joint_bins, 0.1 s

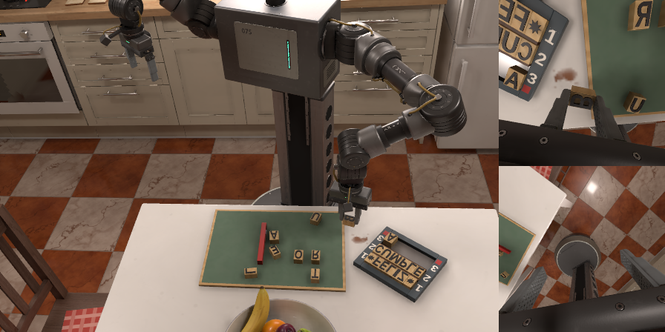R joints 156 42 -125 130 -72 44 -170, 371 -300 1192, 0 0 -100, -34 -94 0, 110. L joints 90 59 -116 123 -68 -13 -26, 385 376 832, 0 0 -100, 5 -100 0, 35. Torso joints 735. Camera 1389 721 1999, -62 -42 -66, -48 87 -10

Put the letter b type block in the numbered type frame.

128 128 128 128 128 128 128 255 127 139 130 121 128 131 148 67 128
